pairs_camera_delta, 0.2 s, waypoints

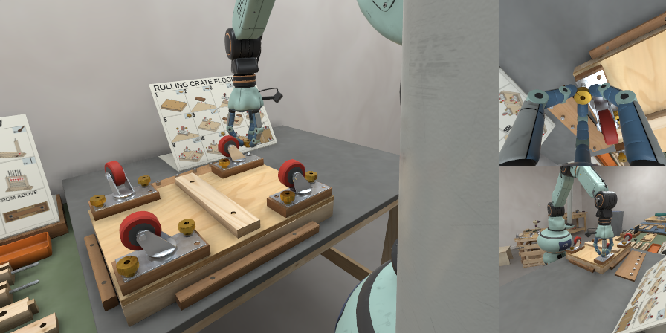R -5 -72 786, 5 92 38, -34 38 -86, 22, tips 0 -19 146, 17 10 146, -17 9 146. Base. Camera 352, -5 -92 -39

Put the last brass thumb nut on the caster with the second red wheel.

position x=+1 y=+5 z=+1 rotation rx=+0.0 ry=-0.2 rz=-0.1 grip=-15 thumb thumb_x=+0 thumb_y=+8 thumb_z=-3 index index_x=-10 index_y=-6 index_z=-5 middle middle_x=+10 middle_y=-5 middle_z=-5 | base forward=+0 left=+0 turn_left=+0.0
